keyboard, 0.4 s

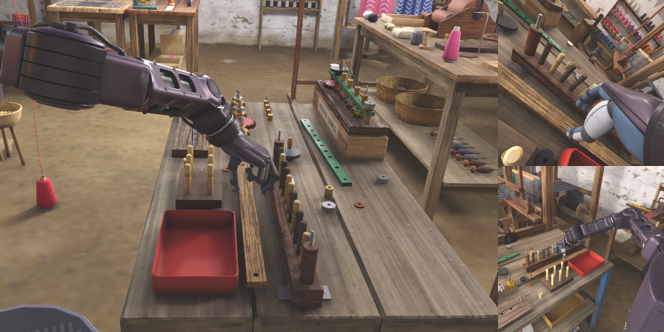R 22 412 767, 0 100 0, 100 0 6, 39, tips 13 13 105, 20 65 106, 6 65 105, -8 34 55, -18 32 50. Base. Camera 482, 2 43 90, 100 -5 0

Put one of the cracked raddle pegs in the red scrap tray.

> d14 r44 w73
